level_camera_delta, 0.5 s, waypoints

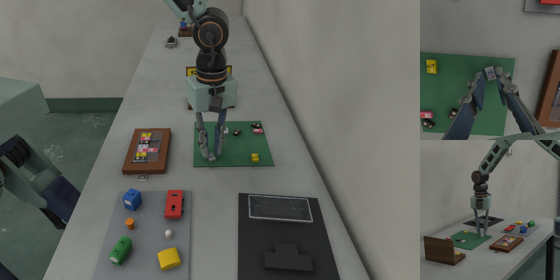R 5 434 549, 1 100 0, -94 0 -35, 21. Camera 1272, 0 60 80, 100 0 0

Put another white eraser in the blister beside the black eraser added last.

R499510499500500500500
